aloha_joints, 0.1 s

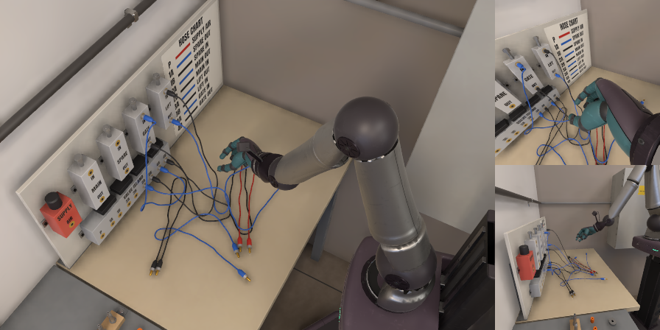R joints 14 25 -14 128 11 -28 61, 515 -222 246, 72 12 -69, 16 -99 0, 12, tips 15 28 125, 15 66 125, 7 44 74, -10 40 66, -21 39 60. Torso joints 791. Base. Camera 245 507 1280, 16 -57 -80, -96 -27 0
[0.236, 0.434, -0.248, 2.229, 0.192, -0.493, 1.068, 0.13, 0.015, 0.028, 0.125, 0.015, 0.066, 0.125, 0.007, 0.044, 0.074, -0.010, 0.040, 0.066, -0.021, 0.039, 0.060, 0.791, 0.000, 0.000, 0.000]

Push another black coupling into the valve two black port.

[-0.018, 0.497, -0.384, 2.099, 0.624, -0.494, 0.963, 0.13, 0.015, 0.027, 0.125, 0.015, 0.066, 0.125, 0.007, 0.044, 0.074, -0.010, 0.040, 0.066, -0.021, 0.039, 0.060, 0.791, 0.000, 0.000, 0.000]
